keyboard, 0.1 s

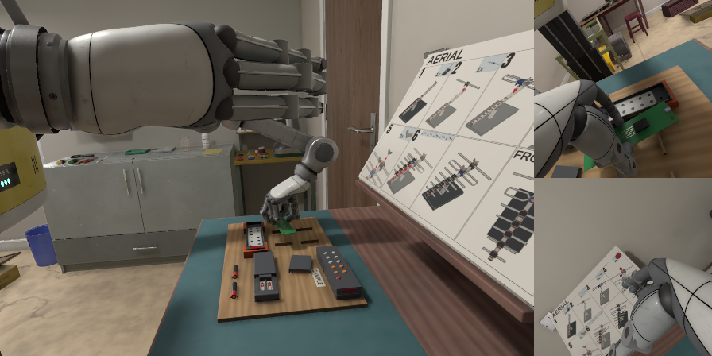R -14 -15 306, 49 14 86, 87 -1 -49, 104, tips 9 -10 133, 25 112 135, 7 113 135, -11 113 131. L 19 349 822, -4 99 12, 96 0 27, 16, tips 16 -28 122, 18 -74 123, 7 -47 73, -11 -45 65. Base. Camera 410, -2 25 97, 100 6 0

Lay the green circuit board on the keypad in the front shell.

R> s1 L> a2 r2 k2 q5 l2 x15
